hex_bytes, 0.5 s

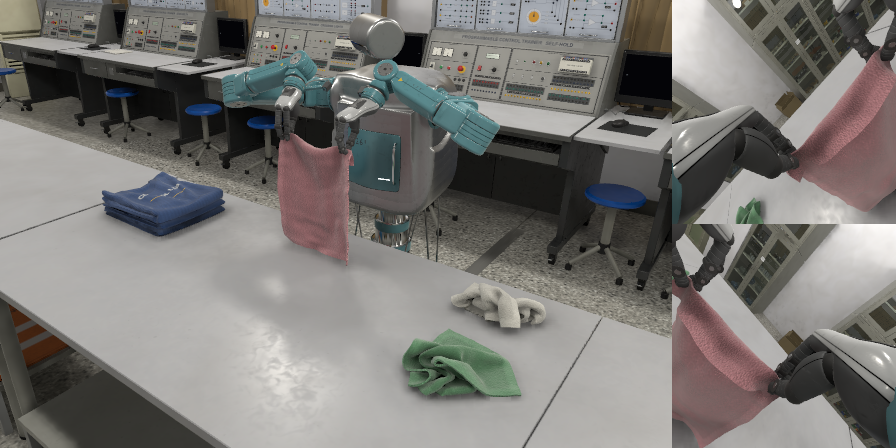R -143 454 1560, -8 98 -19, -39 -21 -90, 1, tips 17 33 125, 21 49 125, 5 48 124. L 21 456 1444, -14 98 -14, 72 20 66, 0, tips 16 -35 125, 22 -50 126, 8 -50 125. Base. Camera 1598, 0 42 91, 100 0 0

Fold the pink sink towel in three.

7A99389FD800800800FFF8008008008008008008008008007AB6C89F6823801800FFF800800800800800800800800800800800800
